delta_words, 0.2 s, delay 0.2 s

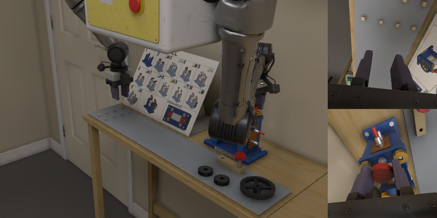R 292 482 1133, 0 100 0, -86 0 -51, 34. L -169 550 1400, 0 100 0, 75 0 66, 34. Base. Camera 668, 0 40 92, 100 -1 0

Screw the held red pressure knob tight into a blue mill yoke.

R left 1 up 1 away 3 ccw 25 open 15 L away 1 B500500500
